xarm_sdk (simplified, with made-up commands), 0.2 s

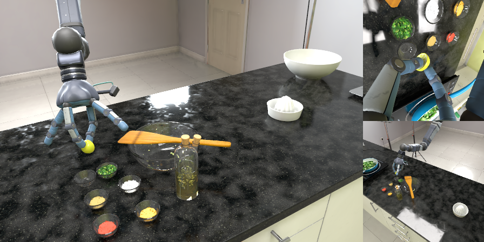R 615 -130 126, 50 -10 -86, 59 -69 42, 9, tips 0 -12 147, 115 0 128, 0 13 148, -116 0 128. Base. Camera 1274 -208 512, -77 41 -48, 49 87 -3
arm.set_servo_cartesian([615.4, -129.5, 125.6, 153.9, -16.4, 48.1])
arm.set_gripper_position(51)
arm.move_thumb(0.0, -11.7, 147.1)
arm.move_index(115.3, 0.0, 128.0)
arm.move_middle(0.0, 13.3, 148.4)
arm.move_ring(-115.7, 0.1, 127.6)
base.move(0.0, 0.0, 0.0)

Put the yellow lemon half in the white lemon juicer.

arm.set_servo_cartesian([610.6, -84.6, 149.2, 150.0, -19.7, 51.8])
arm.set_gripper_position(0)
arm.move_thumb(0.0, -9.5, 146.2)
arm.move_index(115.6, 0.0, 128.2)
arm.move_middle(0.0, 9.7, 146.9)
arm.move_ring(-115.2, 0.0, 127.0)
base.move(-0.1, 0.1, 0.0)
